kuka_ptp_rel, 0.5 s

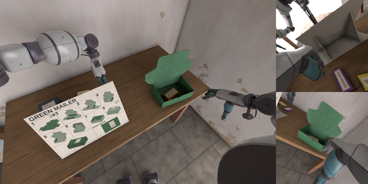R joints -32 44 37 131 60 -63 -8, 361 -484 156, 0 0 -100, 97 25 0, 119, tips 21 -14 152, 30 130 153, 6 130 154. L joints 90 31 -102 71 120 -90 -122, 654 160 136, -1 0 -100, 93 38 -1, 5, tips 22 -46 154, 30 -73 155, 6 -69 155. Torso joints 555. Base. Camera 118 -10 744, 57 -8 -82, -14 -99 0

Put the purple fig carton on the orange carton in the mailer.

L: PTP_REL {A1 -1.72, A2 -0.04, A3 0.11, A4 -2.37, A5 -1.20, A6 -0.22, A7 -2.77}
L: GRIP(47.2)
L: SET_thumb({thumb_x -0.1, thumb_y 18.2, thumb_z 0.0})
L: SET_index({index_x 0.0, index_y -17.4, index_z -0.1})
L: SET_middle({middle_x -0.1, middle_y -17.5, middle_z -0.2})
